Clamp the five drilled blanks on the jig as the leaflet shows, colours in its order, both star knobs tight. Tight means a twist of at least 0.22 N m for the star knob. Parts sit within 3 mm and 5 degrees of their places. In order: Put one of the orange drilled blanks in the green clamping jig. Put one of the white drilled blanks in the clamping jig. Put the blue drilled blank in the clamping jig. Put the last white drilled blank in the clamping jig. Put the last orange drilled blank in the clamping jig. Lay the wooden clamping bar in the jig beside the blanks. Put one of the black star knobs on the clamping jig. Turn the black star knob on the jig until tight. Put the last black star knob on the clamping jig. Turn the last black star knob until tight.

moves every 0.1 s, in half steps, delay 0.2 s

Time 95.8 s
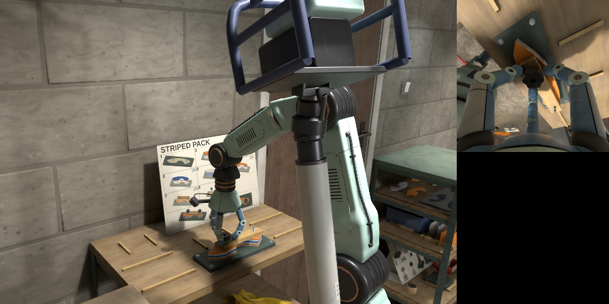C516 R500640514500600500508500600040t500472647i524514647m476514646e556534463

R500500500498382499500
R500500500498382499500
R500500500499382502500
R500500500499382502500
R500500500500380500500
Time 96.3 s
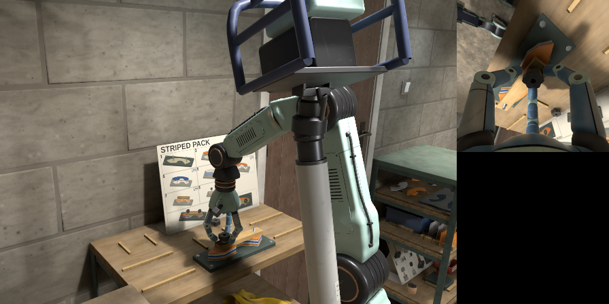C516 R500640514500600500414500551040t500472647i524514647m476514646e556534463

R500500500500384500500
R500500500500382500500
R500500500500384500500
R500500500500382500500
R500500500498382499500
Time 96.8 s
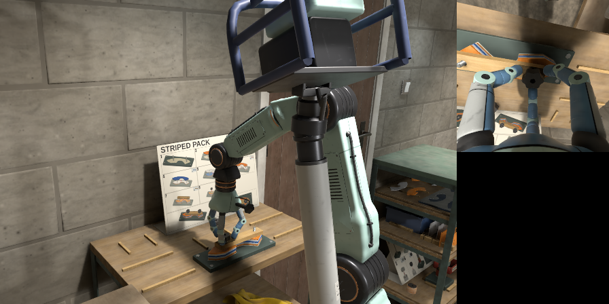C516 R500640514500600500416500445040t500472647i524514647m476514646e556534463

R500500500498382499500
R500500500499382502500
R500500500499384502500
R500500500500396500500
R500500500500414500500
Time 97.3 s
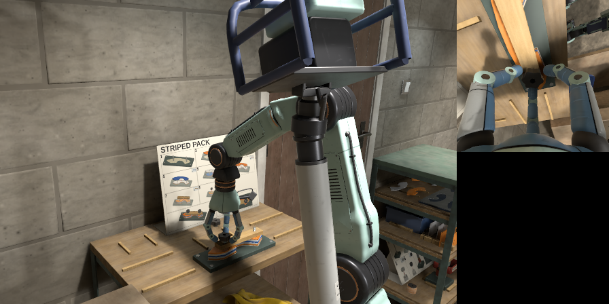C516 R500640514500600500522500403040t500472647i524514647m476514646e555534463

R500500500500450500500
hold
hold
hold
Rt500505500i496497500m504498500
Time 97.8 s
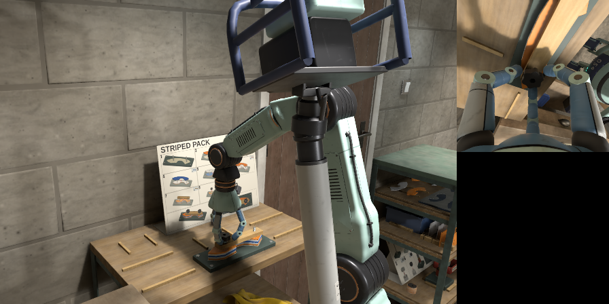C516 R500640514500600500559500420040t500472647i524514647m476514646e555534463

R500500500500502500500
R500500500500504500500t500505500i496497500
R500500500500508500500t500500499i496498500m504498500
R500500500500526500500t500501500i499500500m501500500
R500500500500550500500t500509497i490494496m510494496
R500500500500580500500t500517493i480489489m518488490
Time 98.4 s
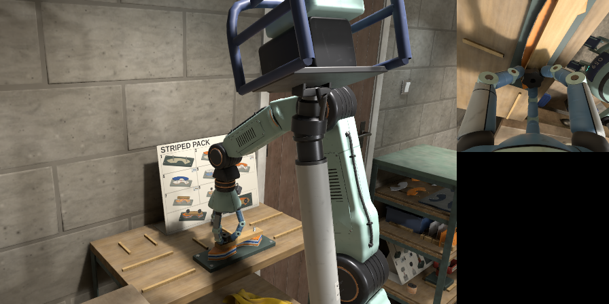C516 R500640514500600500554500416032t500475647i521512647m479512647e555534463

R500500500500604500500t500523489i473485483m525483484
R500500500501614498500
R500500500501618498500t500521490
R500500500502618501500
R500500500502618501500
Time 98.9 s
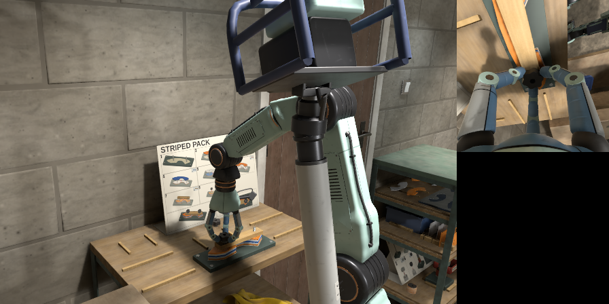C516 R500640514500600500470500405028t500478646i519511646m481512646e555534463

R500498500500618500500
R500500500498618499500
R500500500501618498500
R500498500501620498500
R502500501500620500500
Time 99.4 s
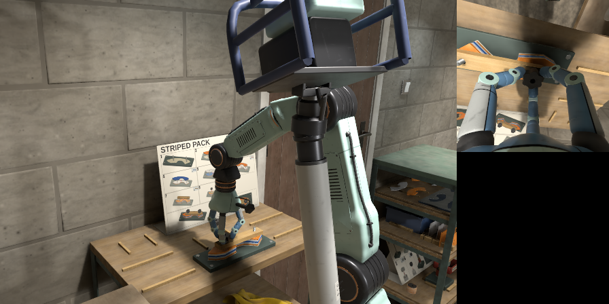C516 R500640514500600500401500485028t500478646i519511646m481512646e555534463

R502500501500618500500
R501498498501618498500
R501500498501620498500
R502500501502620501500
R503500499502618501500i475486485m523483485
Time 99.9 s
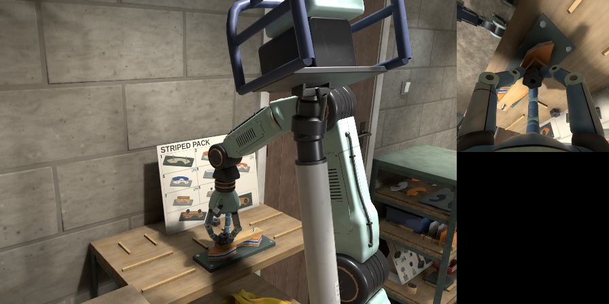C516 R500640514500600500443500582028t500478646i519511646m481512646e555534463

R501500498500618500500
R501500498500616500500
R503498499501618498500
R501498498501618498500
R501500498500620500500
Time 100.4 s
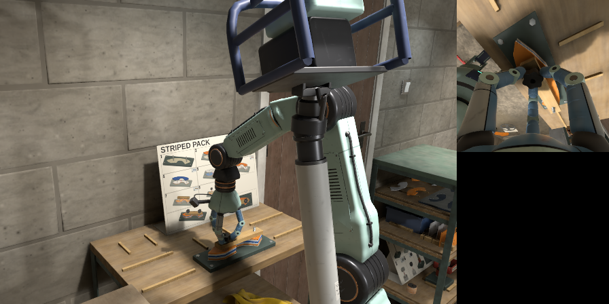C516 R500640514500600500558500581028t500478646i519511646m481511646e555534463

R501500498500618500500
R501500498501616498500
R501500498501616498500
R501500498501606498500
R501500498500586500500
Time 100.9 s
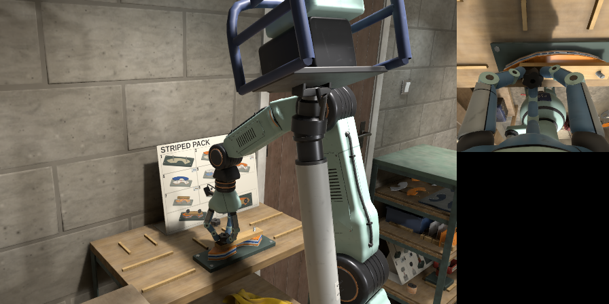C516 R500640514500600500599500483028t500478646i519511646m481511646e555534463

R501500498500550500500
hold
hold
hold
Rt500511496i487493494m512491494
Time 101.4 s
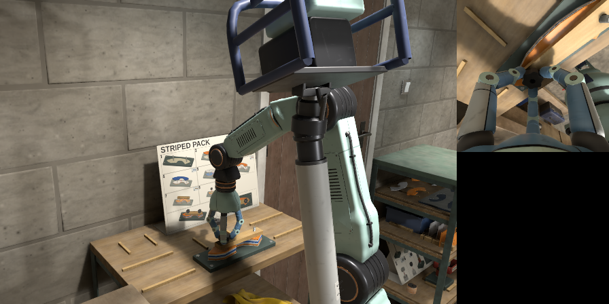C516 R500640514500600500584500446028t500478646i519511646m481511646e555534463

R500498500500492500500t500501500i499500500m501500500
R500498500500470500500t500498500i502501500m498501500
R500500500500446500500t500496500i504502500m497502500
R501500498500420500500
R500500500500400500500
R500500500498392499500
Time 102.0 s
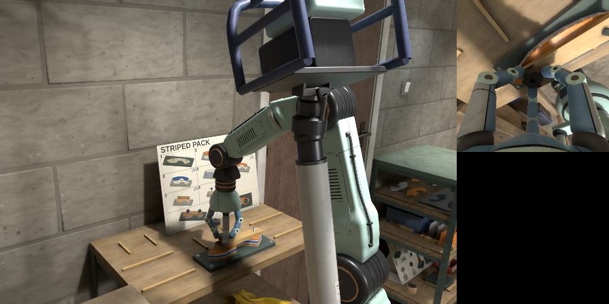C516 R500640514500600500596500473035t500474647i522513646m478512646e556534463

R500500500498390499500t500499500i501501500m499501500
R500500500499388502500i501501500
R500500500499390502500t500499500i501501500m499501500
R500500500499388502500
R500500500500388500500i501500500m499500500
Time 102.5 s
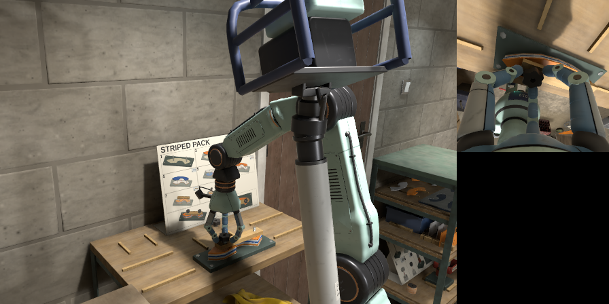C516 R500640514500600500573500568039t500472647i524514646m477514646e555534463

R500500500500388500500
R500500500498388499500
R500500500498390499500
R500500500499390502500
R500500500499388502500
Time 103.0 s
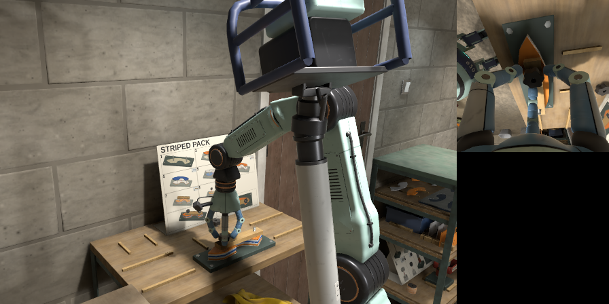C516 R500640514500600500476500597040t500472647i525514646m476514646e555534463

R500500500500390500500
R500500500498390499500
R500500500498388499500
R499500502500388500500
R500500500499388502500
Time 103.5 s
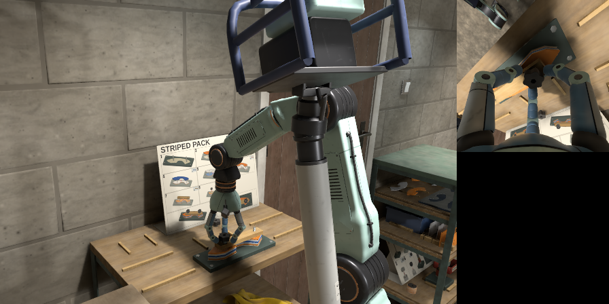C516 R500640514500600500404500527041t500472647i525514646m476514646e555534463

R500500500499388502500
R500500500500388500500
R500500500500390500500
R500500500500390500500
R500500500500388500500
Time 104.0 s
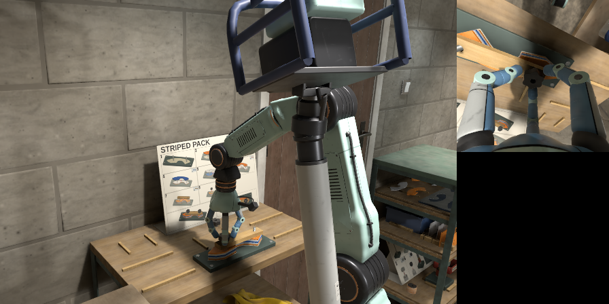C516 R500640514500600500429500430041t500472647i525514646m476514646e555534463

R500500500500388500500
R500500500500402500500
R500500500500418500500
R500500500500450500500
hold
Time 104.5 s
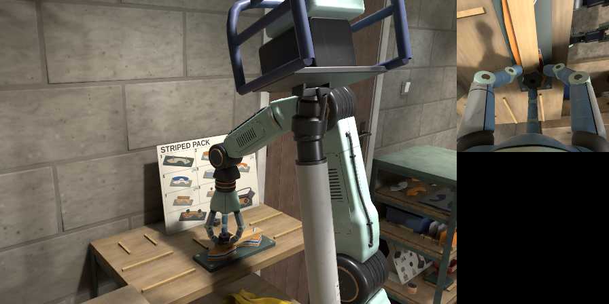C516 R500640514500600500520500402041t500472647i525514646m476514646e555534463

hold
hold
Rt500505500i496498500m504498500
R500500500500502500500
R500500500500504500500t500505500i496498500m504498500
R500500500500508500500t500501500i496498500m501499500
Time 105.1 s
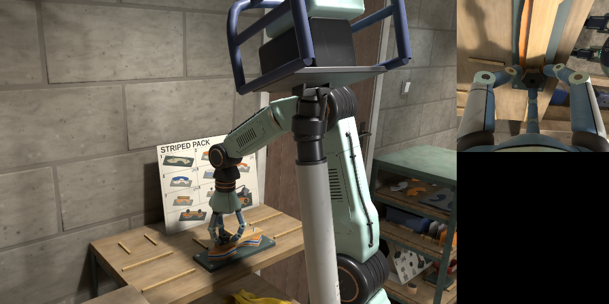C516 R500640514500600500533500406037t500474647i523513646m477513646e555534463

R501500498500526500500i496498500m499500500
R501500498500550500500t500506498i494497498m506496498
R500500500500580500500t500515494i485492492m517490492
R500500500500604500500t500521490i478488486m524486486
R500500500500614500500t500518491i480489488m521487488
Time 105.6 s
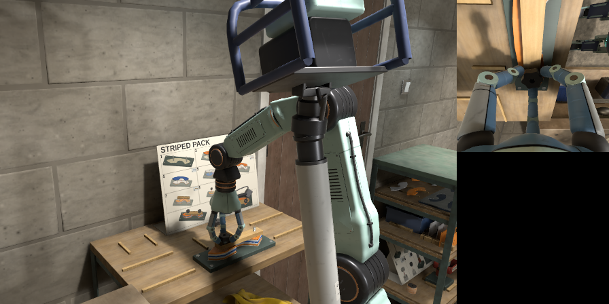C516 R500640514500600500505500400031t500476647i520511647m479512647e556534463

R500500500500618500500t500519491i478488487m522485487
R500498500501618498500t500521490i476487485m524484485
R500498500501616498500
R500498500500606500500
R500498500500596500500m524483485
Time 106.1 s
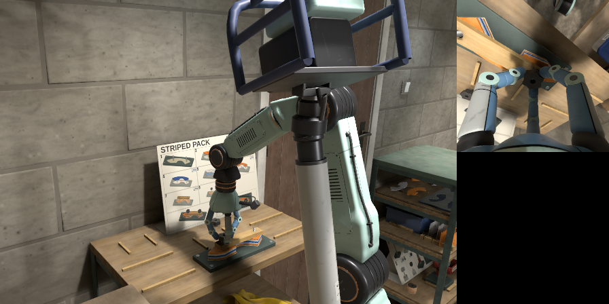C516 R500640514500600500414500449028t500478646i519511646m481512646e555534463

R500498500500586500500
R500498500500574500500
R502498501500568500500
R502498501501558498500
R500498500501548498500
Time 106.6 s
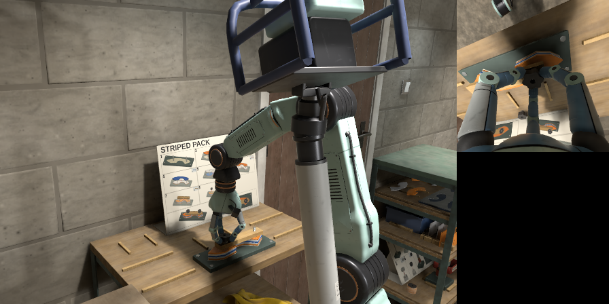C516 R500640514500600500404500529028t500478646i519511646m481512646e555534463

R502498501500538500500
R502498501500520500500
R502498501500506500500
Ri475487485m523482485
hold
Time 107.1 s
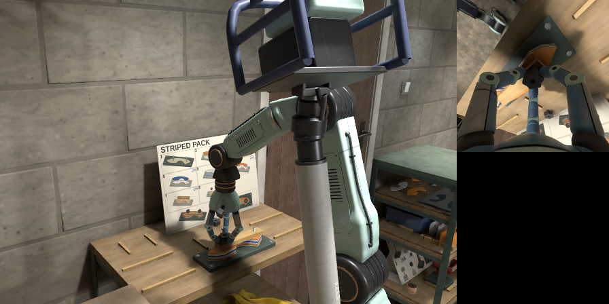C516 R500640514500600500420500559028t500478646i519510646m481512646e555534463

R502498501500502500500
R502498501500520500500
R502498501500540500500
R502498501501548498500
R502498501501546498500
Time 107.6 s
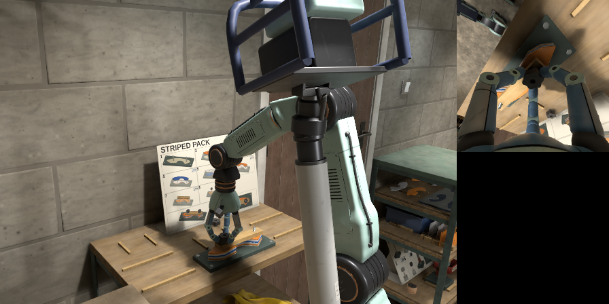C516 R500640514500600500427500568028t500478646i519511646m481512646e555534463

R502498501500530500500
hold
hold
R503498499500526500500m521481486
R503498499501554498500
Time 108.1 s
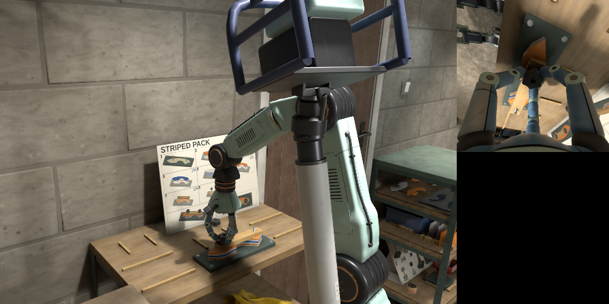C516 R500640514500600500448500585028t500478646i519510646m481512646e555535463

R502498501501568498500
R503498499500574500500
R503498499500576500500
R501498498501578498500
R501498498501584498500i473490485m520480486
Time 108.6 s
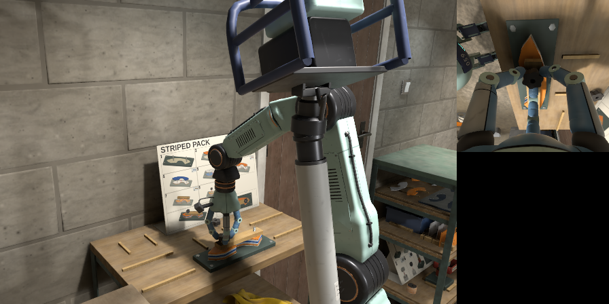C516 R500640514500600500499500600028t500478646i520509646m482512646e555535463

R501498498502588501500
R500498500502586501500m518478486
R500498500500580500500
R500498500501568498500i471493485m516476486
R500498500501560498500i470495484
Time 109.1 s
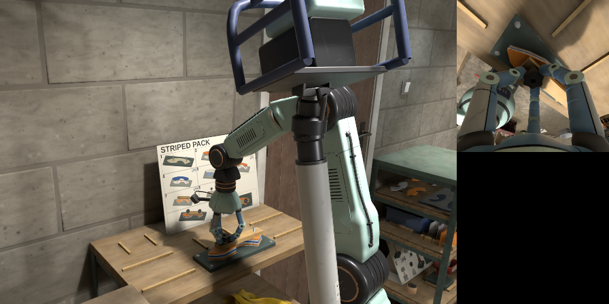C516 R500640514500600500569500572028t500478646i522507646m484514646e555534463

R500498500500552500500t501521489i469497484m514473486
R501498498500542500500t501521489i470499485m514470485
R501498498500524500500t501521489i470502486m513468484
Rt501521489i470504486m512466483
Rt501521490i469506487
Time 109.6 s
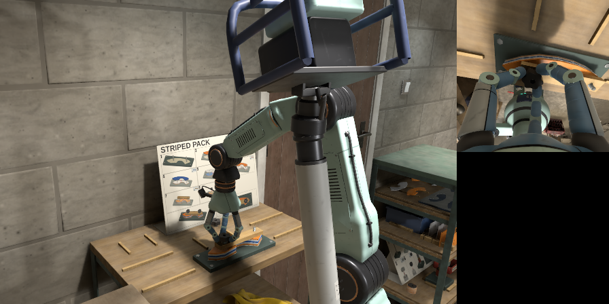C516 R500640514500600500594500534028t500478646i521502645m486518645e555535463

Rt501521490i469507487
Rt501516493i476503490m512474488
R502496497t500505498i493500498m505493498
Rt500499500i501500500m499500500
Rt500497500i502502500m497501500
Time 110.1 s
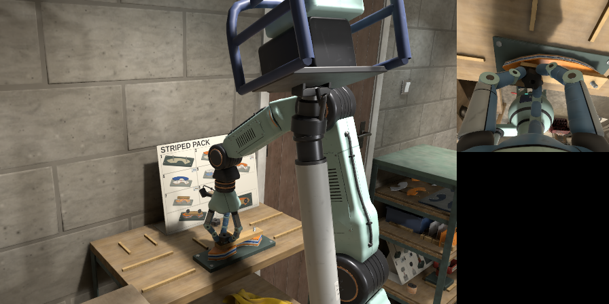C516 R500640515500600500594500533029t500478646i521502645m486519646e555535463

R503496499t500495500i503503500m494501500
Rt500494500i504507500m492500500
Ri504508501m492497501
R500498500t500498500i501510501m494496501
R500486500i499507501
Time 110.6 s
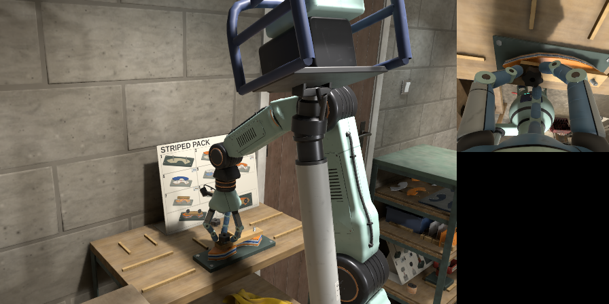C516 R500640514500600500595500532041t500471647i527508646m478519646e556534463

R499472502502498501500m498498500
R499458509506490506500
R497454521514478513500
R495468541528458519500
R493490556543440525500
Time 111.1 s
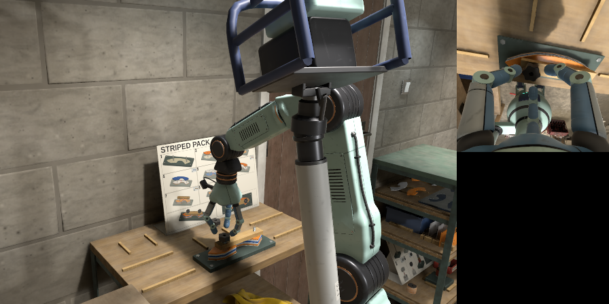C516 R500631517495600505592503540043t500471647i526515647m475515646e560533459

R490500564554432522500
R490504568558432515500
R489510570555432502500
R490520573547436488500
R489530575531436472500
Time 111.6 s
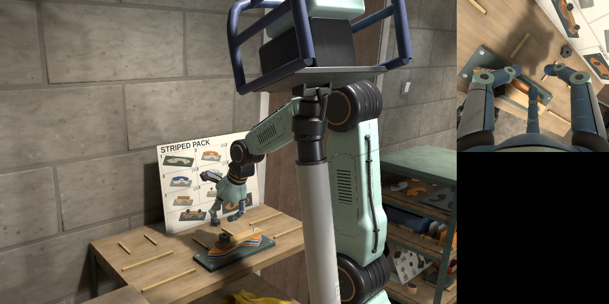C516 R496630535468587537552484584043t500471647i526515647m474515646e564532454

R486536575516436461500
R484538579498432452500
R484536579483430446500
R485536577472432449500
R486534571468436456500
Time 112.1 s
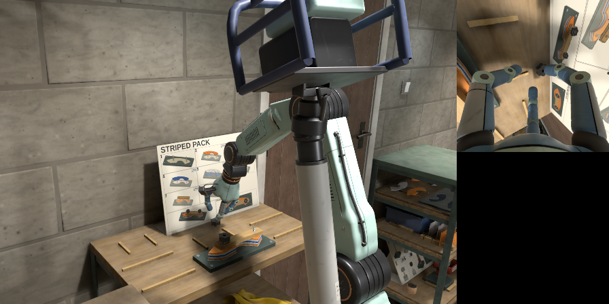C516 R493640555480595525483471594043t500471646i526515647m474515646e548540476

R489526551472452469500
R492516533481468482500
R496506514492486493500
hold
R500500500500500500500
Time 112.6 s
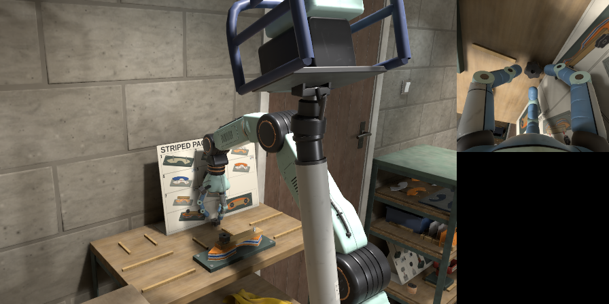C516 R491646567500600500444500583043t500471646i526515647m474515646e536557497

hold
hold
R500506500500498500500
R500516500500494500500
R498524499
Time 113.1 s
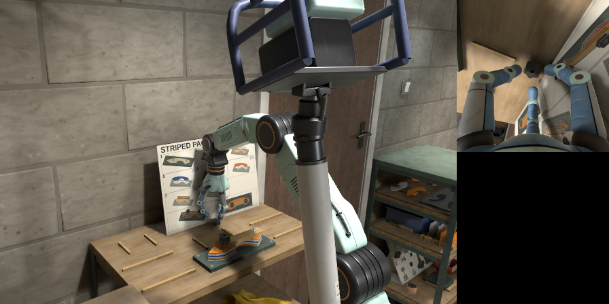C516 R491646567500600500443500582043t500471646i526515647m474515646e536557498

R498528499
R500524500
R500520500
hold
hold
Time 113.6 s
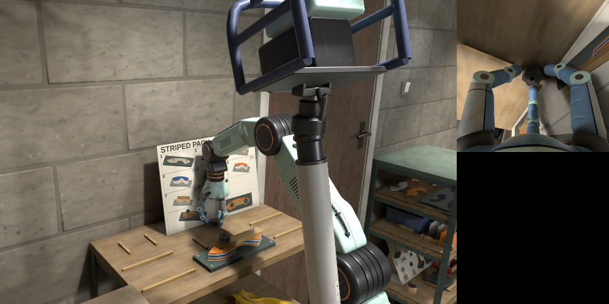C516 R491653567500600500442500581043t500471646i526515647m474515646e535559499

hold
Rt500505500i496498500m504497500
hold
Rt500505500i496498500
Rt500505500i496497500m504498500
Rt500505500i496497500m504498500
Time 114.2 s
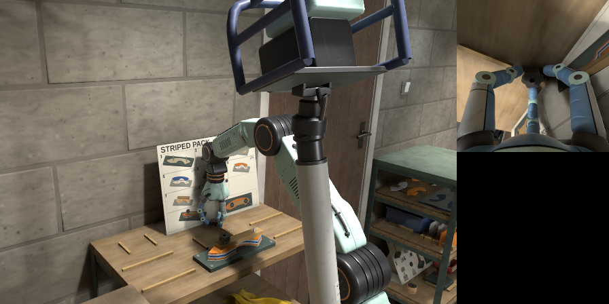C516 R491653567500600500442500581036t500475647i523513647m477513646e535559499

Rt500499500i496497500m500500501
Rt500507497i490495496m509494496
Rt500515492i481489489m519488489
Rt500520491i478488487m524486486
hold
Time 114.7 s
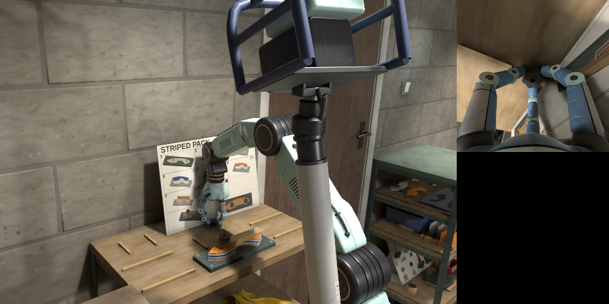C516 R491653567500600500442500581031t500477646i520511647m479512647e535559499

R504492498500492500500
R508480491500480500500i478488487
R516456481500458500500t500518491m523486486
R527428469500432500500t500519491i477487486m524486486
R534416462500414500500t500520490i476486485m525485484
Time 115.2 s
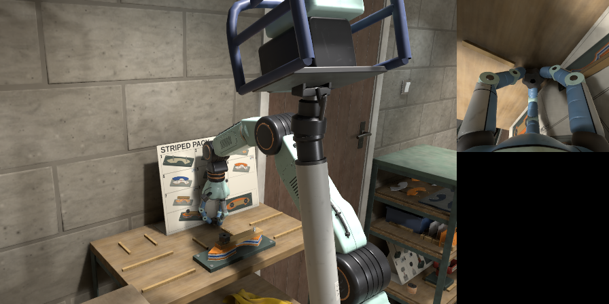C516 R492650565500600500433500574029t500478646i519511646m480512646e536555496

R536422458498406499500
R536440458498402499500
R535468456497404501500
R535486456497402501500
R536496458498402499500
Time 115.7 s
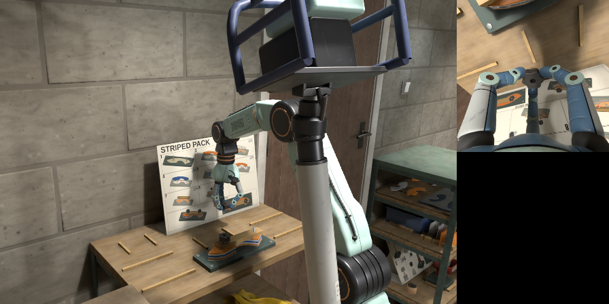C516 R501631555500600501400500500028t500478646i519511646m480512646e546543482

R537500457498402499500
R537500457500404500500
R537502457500402500500
R537506457498402499500
R536512458498402499500i475487485m524484485
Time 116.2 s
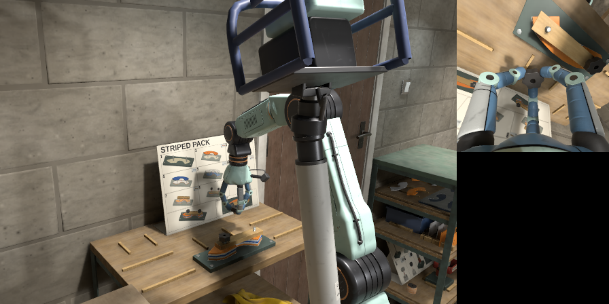C516 R511630543499600500440500420028t500478646i519511646m480512646e553537471

R535516460500406500500
R529514466500424500500
R519508476498446499500
R510506487498470499500
hold
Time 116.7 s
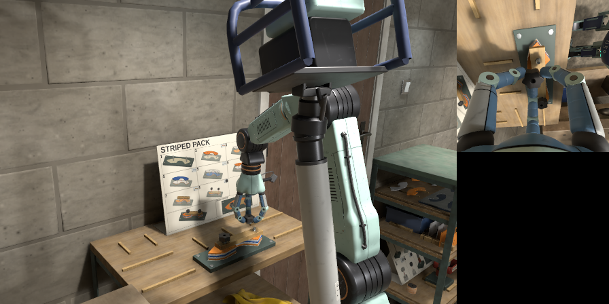C516 R520634532500600500517500402028t500478646i519511646m480511646e558534463

R502500501500498500500
hold
R500500500
R505500503
R512502512
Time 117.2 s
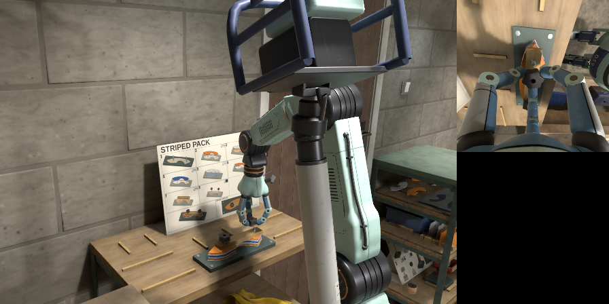C516 R521634532500600500526500403028t500478646i519511646m480511646e558534463

R514504515
R510506511
R504508505
R502510501
R500510500
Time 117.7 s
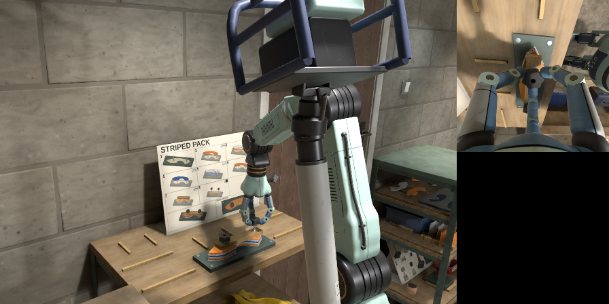C516 R523635534500600500526500403028t500478646i519511646m480511646e557534464

R500510500
R500508500
R500504500
R500502500
hold
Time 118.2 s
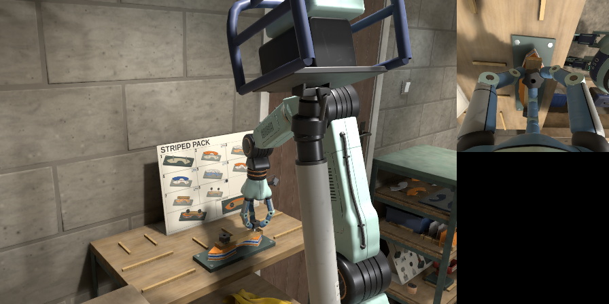C516 R523638534500600500526500403028t500478646i519511646m480511646e557535465

hold
R500504500
R500508500
R500506500
hold
hold
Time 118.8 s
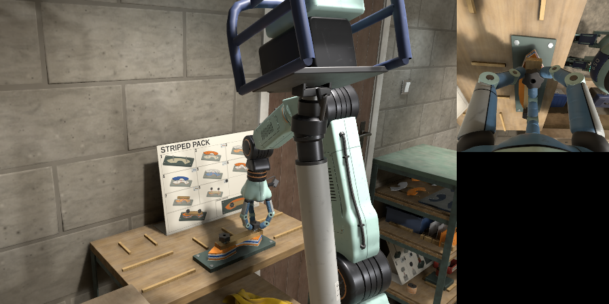C516 R523639534500600500526500403028t500479646i519511646m480512646e557535466

R500502500500528500500
R500502500500558500500
R502502501500586500500
R502502501500608500500
R500502500501618498500
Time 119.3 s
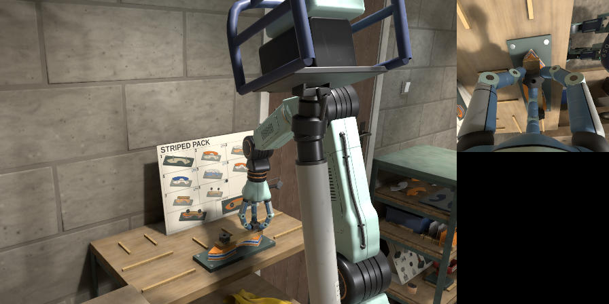C516 R524639534500600500488500401028t500479646i519511646m480512646e557535465

R500502500501618498500
R502502501500618500500
R502502501500618500500
R500502500500618500500
R500502500500620500500
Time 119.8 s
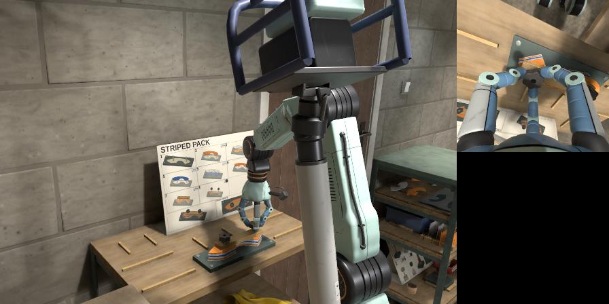C516 R524639534500600500406500467028t500479646i519511646m480512646e557535465

R500502500500620500500
R500502500501618498500i474487484m523483485
R500502500501618498500
R500500500500618500500
R500500500500618500500
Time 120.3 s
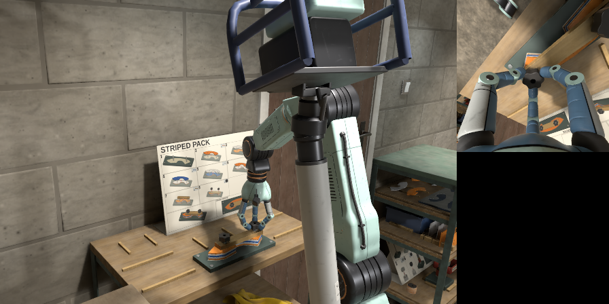C516 R523639534500600500429500571028t500479646i519511646m480512646e557535465

R500502500500618500500
R500500500500618500500
R500500500501620498500
R500500500501618498500
R500500500500618500500
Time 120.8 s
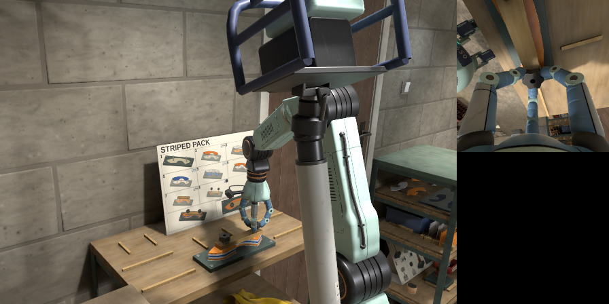C516 R523639534500600500543500590028t500479646i519511646m480511646e557535465

R500500500500618500500
R500500500501618498500
R500500500501620498500
R500500500501620498500
R500500500501620498500
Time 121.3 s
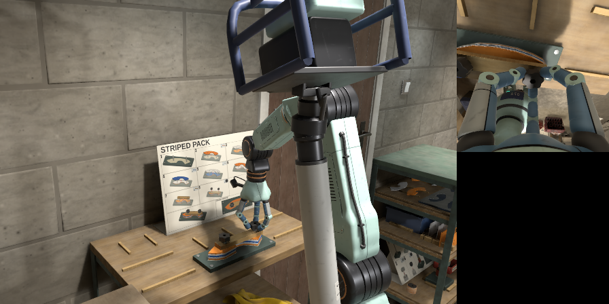C516 R523639534500600500599500512028t500479646i519511646m480511646e557535466

R499500502501614498500
R499500502500604500500
R500500500500584500500
R500500500501548498500
R499500502501518498500
